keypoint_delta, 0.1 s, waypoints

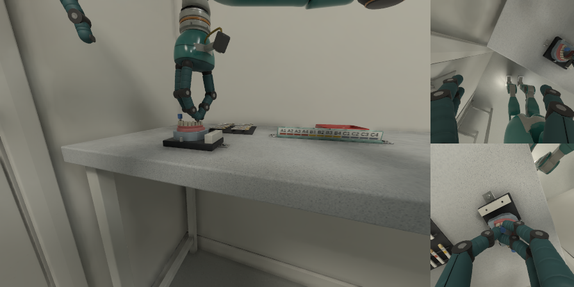R -40 12 321, -1 100 0, -69 0 -73, 0, tips 0 -9 144, 12 8 147, -12 -1 143. L -267 -110 239, 0 100 0, 99 0 10, 126, tips 0 75 145, 12 -74 147, -12 -74 147. Base. Camera 83, 0 24 97, 100 0 0

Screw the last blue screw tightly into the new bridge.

R501499500503500497496500506t500513494i500485493m500497499 L500500500 B500500500
